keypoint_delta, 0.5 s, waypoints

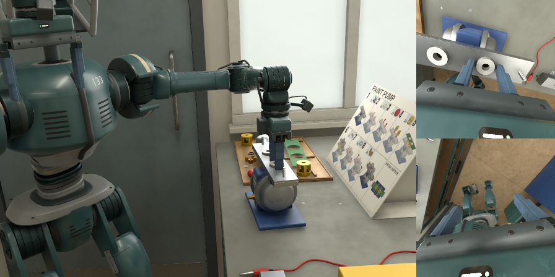R -293 132 748, 0 100 0, -71 0 -70, 110. L 149 395 993, 0 100 1, 9 1 -100, 45. Base. Camera 558, -2 31 95, 100 6 0

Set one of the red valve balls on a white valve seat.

R500500500500500500500500500 L505435540492499503505500492 B500500500
